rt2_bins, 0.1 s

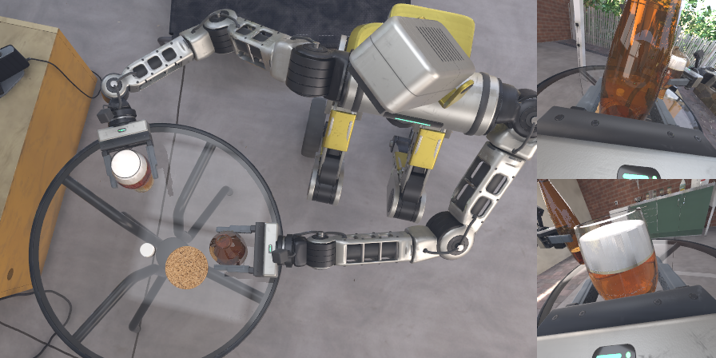R 320 -559 815, 90 43 -9, 44 -90 1, 81. L 435 -330 855, 17 -98 -9, -99 -17 -1, 68. Camera 527 -203 2178, -19 -4 -98, -21 98 0

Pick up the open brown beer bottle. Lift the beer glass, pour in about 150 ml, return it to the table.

0 128 128 128 128 128 128 81 128 128 128 128 128 128 109
